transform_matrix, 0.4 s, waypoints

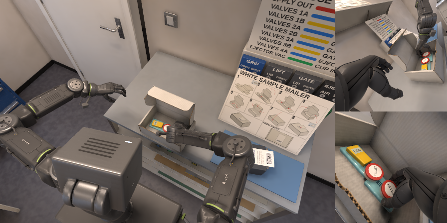R 502 63 853, 0 0 -100, 98 19 0, 47, tips 12 11 104, 18 71 106, 4 70 106, -11 65 103, -23 66 92. L 475 366 1024, 28 -32 -90, -60 68 -43, 58, tips 13 -4 105, 18 -75 105, 3 -75 105, -11 -75 102, -23 -76 91. Base. Camera 49 -161 1838, 47 28 -84, 45 -89 -5
right matrix: -0.194 0.981 -0.001 0.502 0.981 0.194 -0.001 0.063 -0.001 -0.001 -1.000 0.853; gripper: 0.047; thumb: 0.012 0.011 0.104; index: 0.018 0.071 0.106; middle: 0.004 0.070 0.106; ring: -0.011 0.065 0.103; little: -0.023 0.066 0.092
left matrix: -0.751 -0.596 0.282 0.475 -0.660 0.680 -0.319 0.366 -0.002 -0.426 -0.905 1.024; gripper: 0.058; thumb: 0.013 -0.004 0.105; index: 0.018 -0.075 0.105; middle: 0.003 -0.075 0.105; ring: -0.011 -0.075 0.102; little: -0.023 -0.076 0.091
base: 0.000 0.000 0.000

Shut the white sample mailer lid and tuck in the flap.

right matrix: -0.196 0.981 -0.003 0.502 0.981 0.196 0.003 0.063 0.003 -0.002 -1.000 0.853; gripper: 0.059; thumb: 0.012 0.004 0.104; index: 0.017 0.075 0.106; middle: 0.004 0.075 0.105; ring: -0.011 0.075 0.102; little: -0.023 0.075 0.092
left matrix: -0.751 -0.596 0.283 0.475 -0.660 0.680 -0.318 0.366 -0.002 -0.426 -0.905 1.024; thumb: 0.012 -0.003 0.105; middle: 0.003 -0.076 0.105
